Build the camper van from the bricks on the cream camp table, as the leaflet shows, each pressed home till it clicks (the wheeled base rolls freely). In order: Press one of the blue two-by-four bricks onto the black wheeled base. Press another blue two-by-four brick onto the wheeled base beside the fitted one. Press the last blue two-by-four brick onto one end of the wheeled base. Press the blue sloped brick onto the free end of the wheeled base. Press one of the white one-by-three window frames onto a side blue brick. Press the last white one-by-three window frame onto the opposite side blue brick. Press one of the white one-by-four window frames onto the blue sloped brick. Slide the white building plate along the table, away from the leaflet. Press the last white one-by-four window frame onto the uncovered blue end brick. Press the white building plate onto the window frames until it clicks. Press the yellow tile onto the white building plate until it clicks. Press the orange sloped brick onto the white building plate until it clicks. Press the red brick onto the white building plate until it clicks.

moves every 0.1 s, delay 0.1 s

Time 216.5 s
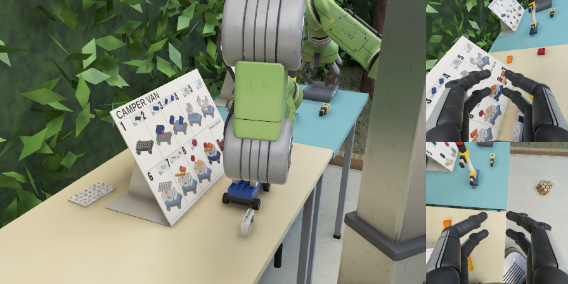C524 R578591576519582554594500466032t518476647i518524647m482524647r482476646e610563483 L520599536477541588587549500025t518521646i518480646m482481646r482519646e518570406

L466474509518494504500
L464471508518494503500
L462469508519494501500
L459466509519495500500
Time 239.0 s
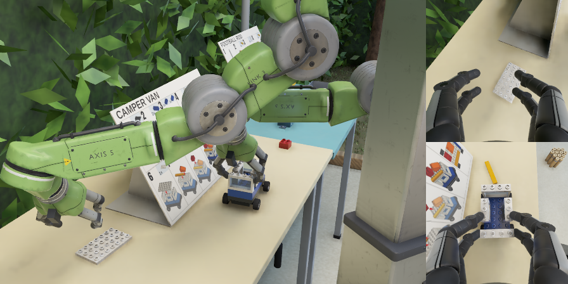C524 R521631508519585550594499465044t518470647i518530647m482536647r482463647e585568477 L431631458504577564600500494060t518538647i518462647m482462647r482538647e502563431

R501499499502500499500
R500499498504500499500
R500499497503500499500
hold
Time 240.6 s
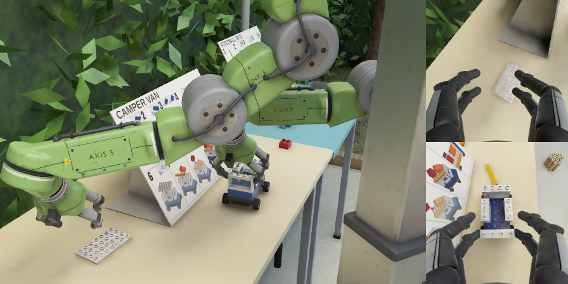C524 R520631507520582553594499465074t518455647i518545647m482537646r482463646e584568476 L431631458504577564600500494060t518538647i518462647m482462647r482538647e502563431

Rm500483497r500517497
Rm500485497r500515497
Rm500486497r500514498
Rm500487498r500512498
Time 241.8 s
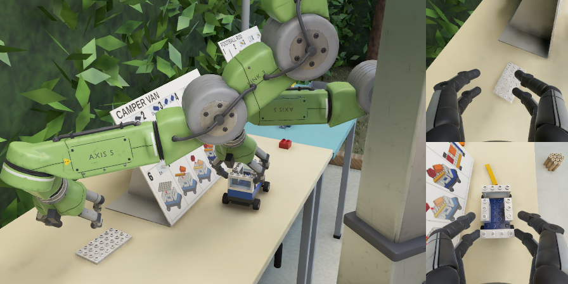C524 R520631507521582553594499465074t518455647i518545647m482538646r482462646e584568476 L431631458504577564600500494060t518538647i518462647m482462647r482538647e502563431

Rm500499500r500501500
Rm500501500r500499500
Rm500502500r500498500
Rm500502500r500497500
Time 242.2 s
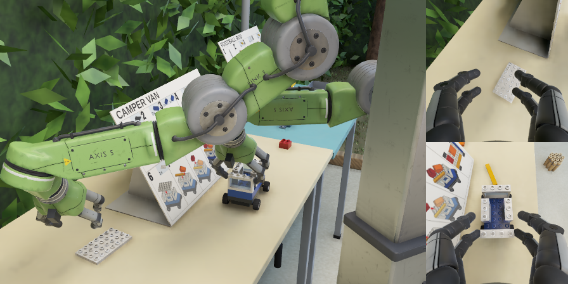C524 R520631507521582553594499465074t518455647i518545647m482539647r482461646e584568476 L431631458504577564600500494060t518538647i518462647m482462647r482538647e502563431

Rm500504500r500496500
Rm500505500r500496500
Rr500497500
Rr500498500
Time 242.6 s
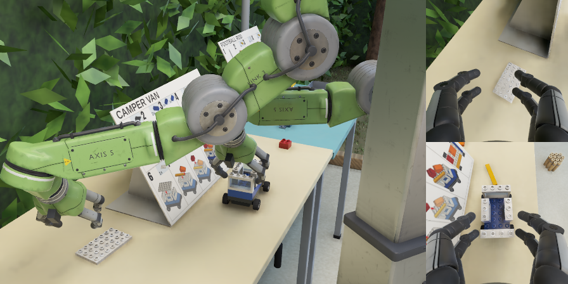C524 R520631507521582553594499465074t518455647i518545647m482543647r482457646e584568476 L431631458504577564600500494060t518538647i518462647m482462647r482538647e502563431

hold
hold
R502499500498500501500
R502498501496500502500
R501495501492500503500
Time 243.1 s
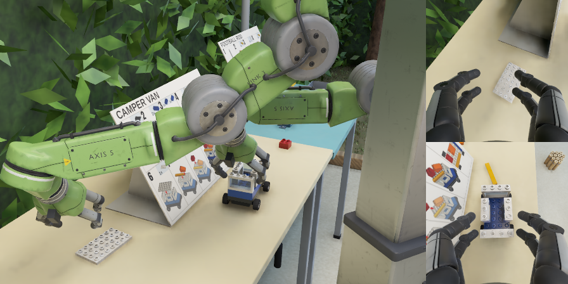C524 R520631507520584551594499465074t518455647i518545647m482545647r482456646e584568476 L431631458504577564600500494060t518538647i518462647m482462647r482538647e502563431

R502493501488500505500
R502492502485500506500
R502492503483500506500
R502492503482500506500
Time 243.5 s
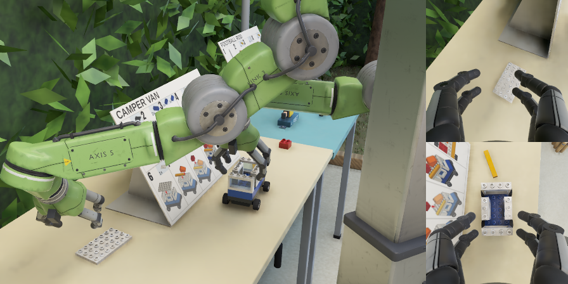C524 R520628507513593534594500465074t518455647i518545647m482545647r482456646e589568479 L431631458504577564600500494060t518538647i518462647m482462647r482538647e502563431

R503492503483500506500
R503494503486500506500
R502496503488500505500
R502498501492500503500
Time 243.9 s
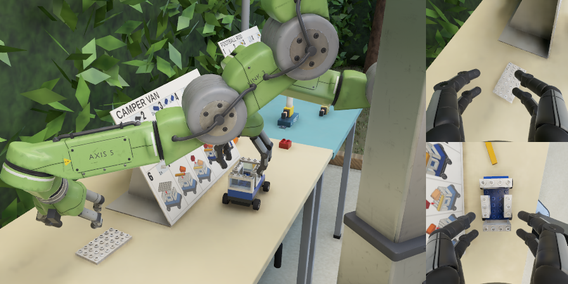C524 R521626508504599512594500465074t518455647i518545647m482545647r482456646e593569482 L431631458504577564600500494060t518538647i518462647m482462647r482538647e502563431

R502500500495500502500
hold
R501500500
hold
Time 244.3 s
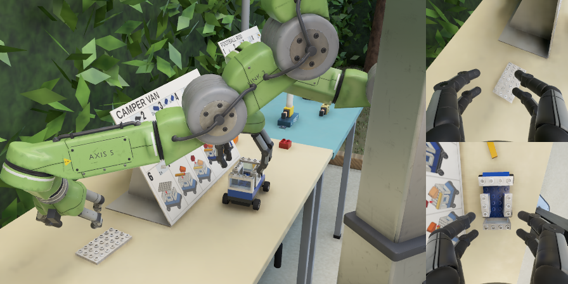C524 R521626508502600505594500465074t518455647i518545647m482545647r482456646e594569483 L431631458504577564600500494060t518538647i518462647m482462647r482538647e502563431

Rt500506500i500495500m500494500r500506500
Rt500511500i500489500m500489500r500511500
Rt500512500i500488500m500488500r500512500
Rt500512500i500488500m500488500r500512500
Rt500512500i500488500m500488500r500512500
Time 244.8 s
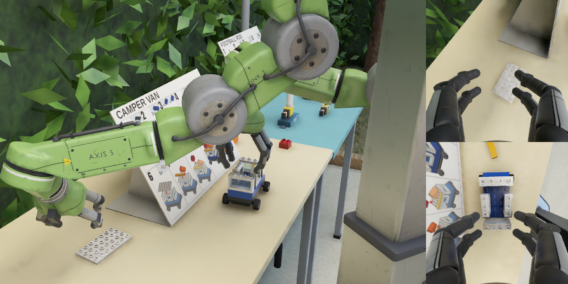C524 R521626508502600505594500465055t518465647i518536647m482536647r482465647e594569483 L431631458504577564600500494060t518538647i518462647m482462647r482538647e502563431

Rt500503499i500496499m500496499r500504499
Rt500512497i500483496m500483496r500517496
Rt500504500i500496500m500496500r500504500
Rt500501501i500500501m500500501r500500501
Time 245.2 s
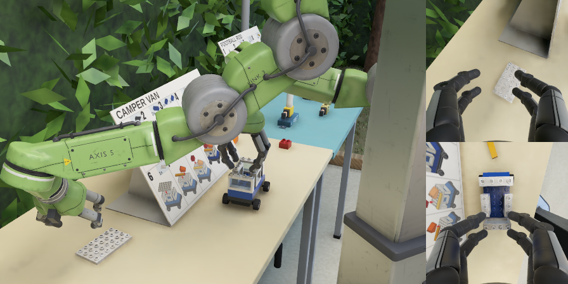C524 R521626508502600505594500465033t518476646i518524646m482524645r482476645e594569483 L431631458504577564600500494060t518538647i518462647m482462647r482538647e502563431

Rt500507498i500489497m500489497r500511497
R502501500t500500501i500500501m500501501r500499501
R502504500t500498501i500502501
R501506499
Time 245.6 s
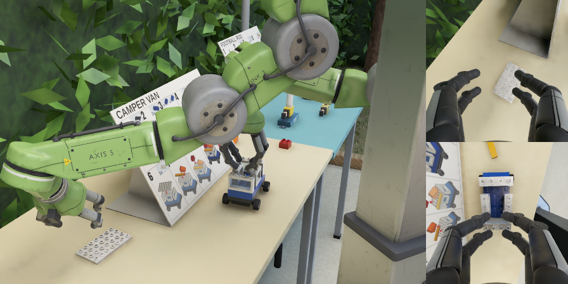C524 R521626508502600505594500465017t518482645i518516645m482516645r482485644e594569483 L431631458504577564600500494060t518538647i518462647m482462647r482538647e502563431

R501507499
R502507499500500499500
R503507500
R504509500501500499500
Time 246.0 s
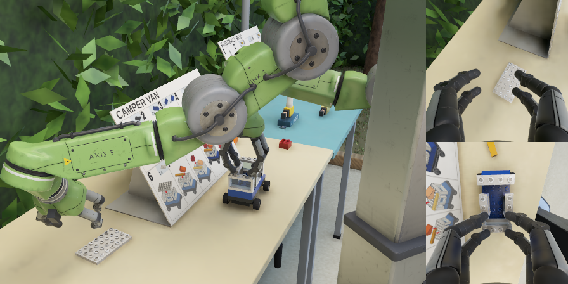C524 R521628508502600505594499465027t518478647i518521647m482521646r482479646e593569483 L431631458504577564600500494060t518538647i518462647m482462647r482538647e502563431

R504511500
R504512499r500498501
Rr500497501
R504510501m500502503
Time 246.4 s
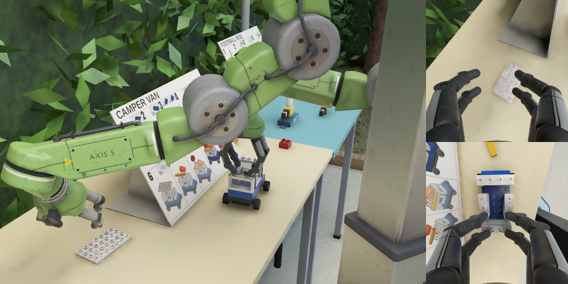C524 R521629508502600505594500466028t518478647i518521646m482521645r482480646e593569483 L432631458504577564600500494060t518538647i518462647m482462647r482538647e502563431

R503507501i500501500r500496501
R502504501500500500500
R501501500t500501500m500503503r500496501
R501498500m500503503r500496501
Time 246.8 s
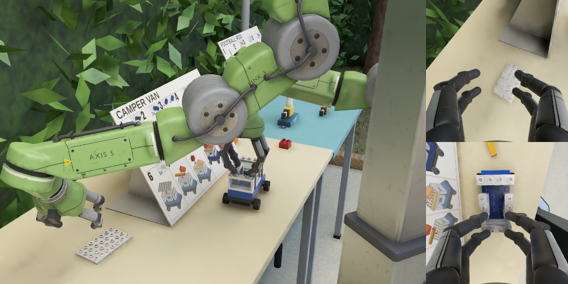C524 R521628508502600505594499466028t518478647i518522646m482521646r482479646e593569484 L431631458504577564600500494060t518538647i518462647m482462647r482538647e502563431

R501495500r500496501
R501494500r500499500
R501496500500500501500m500500499r500501500
Rm500498498r500502499
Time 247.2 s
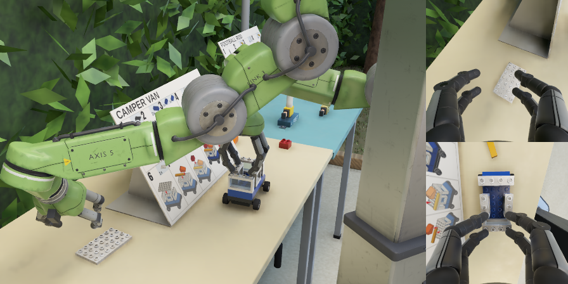C524 R521627508503600505594499466028t518479647i518522646m482524649r482476647e593569483 L431631458504577564600500494060t518538647i518462647m482462647r482538647e502563431

Rr500502500
hold
R501496499r500501500 L501500501
R502490500501501500500 L502500503499502500500
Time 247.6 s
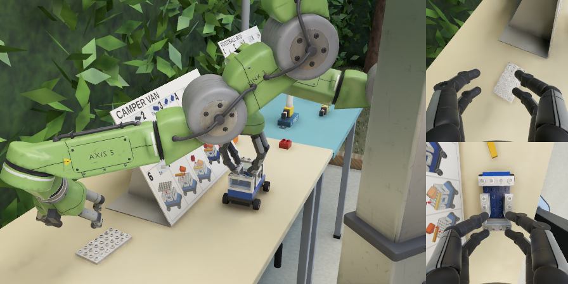C524 R521627508502600505594500466028t518479647i518522646m482522647r482478647e594569483 L431631458504577564600500494060t518538647i518462647m482462647r482538647e502563431

R506482503t500494500i500505500m500506500r500495500 L503500508497504500500
R514475509502502499500t500489500i500511500m500511500r500489500 L504500514495506501500
R524475517503503498500t500485500i500515500m500515500r500485500 L506500520494509501500
R535481526504504498500 L507501524493511502500
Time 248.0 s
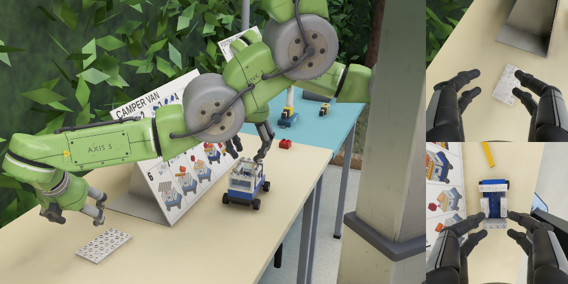C524 R524618511502600507593500463043t518470647i518529647m482529647r482471647e595567483 L432632463508580559599500487060t518538647i518462647m482462647r482538647e502563433

R542488531505504498500 L506501523493510502500
R545495533505504497500 L505500519494508502500
R545500534504504497500 L503499513496506501500
R545503534504504497500 L502500508498504501500
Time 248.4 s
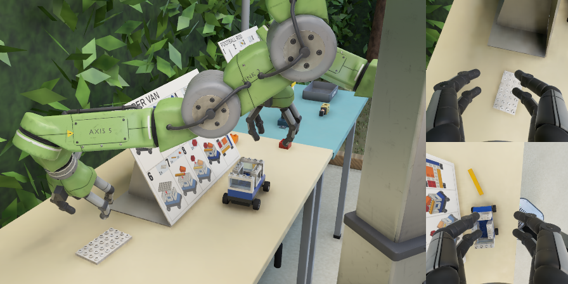C524 R542614525505599513591500458059t518462647i518538646m482537647r482463647e605566482 L435633472514586549596500473060t518538647i518462647m482462647r482538647e501563436

R545504534505504497500
R545506533505504497500
R546507534505504497500 L502499500500500500500
R546507534505503497500
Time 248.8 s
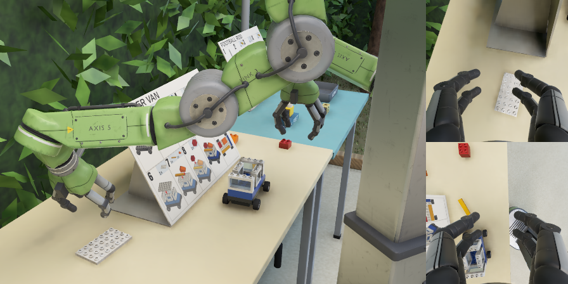C524 R561616540510598518588500453060t518462647i518538646m482538647r482462647e612567479 L435633473515586548596500470060t518538647i518462647m482462647r482538647e501562437

R546507534505503497500
R545507534505504497500
R542507531505504497500
R536506526505503497500
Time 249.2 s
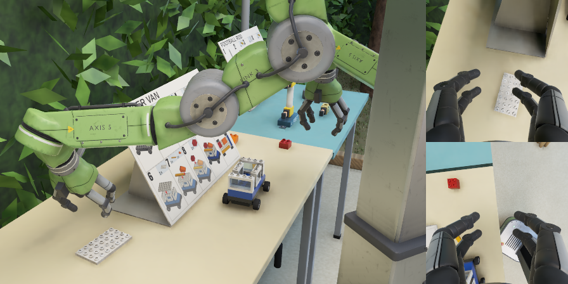C524 R580619554514596523585500448060t518462647i518538646m482538647r482462647e615568477 L435633473515587548595500470060t518538647i518462647m482462647r482538647e501562437

R527504520504502497500
R519503513503502498500
R511501507
hold
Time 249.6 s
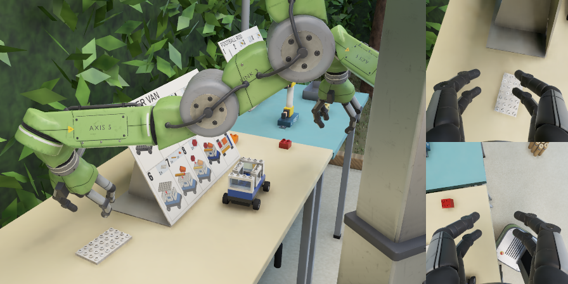C524 R591620562518595527584500445060t518462647i518538646m482538647r482462647e615569477 L435633473515587548595500470060t518538647i518462647m482462647r482538647e501562437

hold
hold
Lt500502501i500498501m500498501r500502501
Lt500511502i500489502m500489502r500511502
Lt500519502i500477502m500477502r500523502
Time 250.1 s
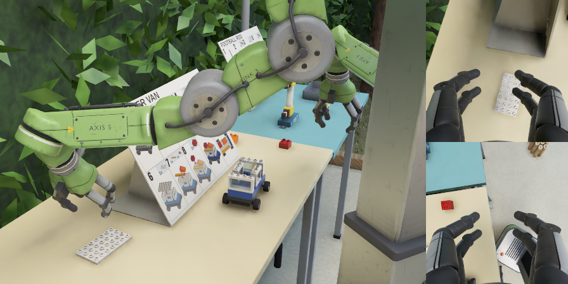C524 R591620562518595527584500445060t518462647i518538646m482538647r482462647e615569477 L435633473515587548595500470061t518539647i518462647m482462647r482538647e501562437

Lt500528500i500470500m500472500r500530500
Lt500523499i500475498m500475498r500525498
Lt500513498i500486497
Lt500508498
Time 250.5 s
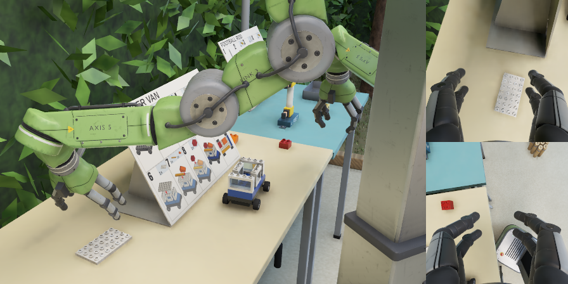C524 R591620562518595527584500445060t518462647i518538646m482538647r482462647e615569477 L435633473515587548595500470121t518568648i518431649m482432648r482569648e501562437

hold
Lt500502499
Lt500499500 B500498503
B501494513
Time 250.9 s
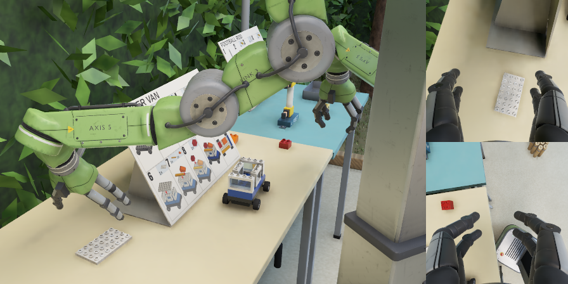C524 R591620562518595527584500445060t518462647i518538646m482538647r482462647e615569477 L435633473515587548595500470126t518575647i518426647m482426647r482574647e501562437

B503488527
B505482541
B506477553
B508472563
